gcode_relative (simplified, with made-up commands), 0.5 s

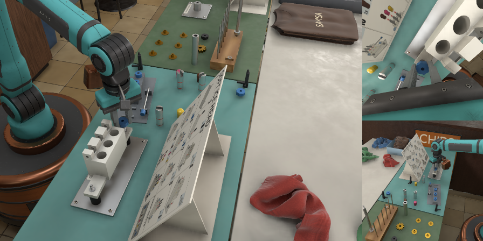R 657 -179 899, 0 0 -100, -57 -82 1, 28. Camera 1051 -753 1572, -25 67 -70, 93 36 0

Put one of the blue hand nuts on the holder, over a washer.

G91 G1 X-0.4 Y1.5 Z-3.7 A0.0 B0.0 C0.0 S0.0
